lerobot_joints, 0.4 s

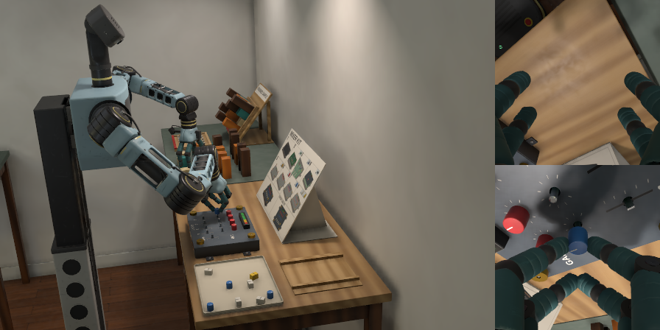R joints 44 23 -76 106 -138 75 106, 390 39 81, 17 30 -94, -87 49 0, 12, tips 19 -13 131, 19 15 131, -19 6 128, -19 -6 128. L joints 86 91 -106 132 77 -75 -84, 329 333 156, 0 0 -100, 60 80 0, 80, tips 19 48 131, 19 -48 131, -19 -47 131, -19 47 131. Torso joints 831. Base. Camera 181 -1826 902, 16 93 -34, 98 -18 -4
{"right_j1.pos": 43.5, "right_j2.pos": 23.1, "right_j3.pos": -76.0, "right_j4.pos": 106.2, "right_j5.pos": -137.8, "right_j6.pos": 75.1, "right_j7.pos": 105.7, "right_grip.pos": 11, "right_thumb_x.pos": 18.6, "right_thumb_y.pos": -13.4, "right_thumb_z.pos": 131.0, "right_index_x.pos": 18.6, "right_index_y.pos": 14.7, "right_index_z.pos": 131.2, "right_middle_x.pos": -18.6, "right_middle_y.pos": 6.1, "right_middle_z.pos": 127.9, "right_ring_x.pos": -18.6, "right_ring_y.pos": -6.0, "right_ring_z.pos": 128.0, "left_j1.pos": 86.2, "left_j2.pos": 91.0, "left_j3.pos": -105.8, "left_j4.pos": 131.9, "left_j5.pos": 76.6, "left_j6.pos": -75.2, "left_j7.pos": -83.9, "left_grip.pos": 72, "left_thumb_x.pos": 18.7, "left_thumb_y.pos": 48.0, "left_thumb_z.pos": 131.1, "left_index_x.pos": 18.6, "left_index_y.pos": -48.3, "left_index_z.pos": 131.1, "left_middle_x.pos": -18.6, "left_middle_y.pos": -47.4, "left_middle_z.pos": 131.0, "left_ring_x.pos": -18.6, "left_ring_y.pos": 47.4, "left_ring_z.pos": 131.1, "t1.pos": 830.8, "forward.pos": 0.0, "left.pos": 0.0, "turn_left.pos": 0.0}

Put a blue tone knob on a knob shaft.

{"right_j1.pos": 42.8, "right_j2.pos": 22.9, "right_j3.pos": -76.6, "right_j4.pos": 104.8, "right_j5.pos": -138.6, "right_j6.pos": 73.7, "right_j7.pos": 105.3, "right_grip.pos": 0, "right_thumb_x.pos": 18.6, "right_thumb_y.pos": -2.2, "right_thumb_z.pos": 126.9, "right_index_x.pos": 18.6, "right_index_y.pos": -2.5, "right_index_z.pos": 124.1, "right_middle_x.pos": -18.6, "right_middle_y.pos": -0.5, "right_middle_z.pos": 124.6, "right_ring_x.pos": -18.6, "right_ring_y.pos": 0.1, "right_ring_z.pos": 124.6, "left_j1.pos": 86.2, "left_j2.pos": 90.9, "left_j3.pos": -105.8, "left_j4.pos": 131.9, "left_j5.pos": 76.6, "left_j6.pos": -75.2, "left_j7.pos": -83.9, "left_grip.pos": 72, "left_thumb_x.pos": 18.7, "left_thumb_y.pos": 48.3, "left_thumb_z.pos": 131.1, "left_index_x.pos": 18.6, "left_index_y.pos": -48.0, "left_index_z.pos": 130.7, "left_middle_x.pos": -18.6, "left_middle_y.pos": -47.8, "left_middle_z.pos": 131.0, "left_ring_x.pos": -18.6, "left_ring_y.pos": 47.8, "left_ring_z.pos": 131.1, "t1.pos": 830.8, "forward.pos": 0.1, "left.pos": -0.1, "turn_left.pos": 0.0}
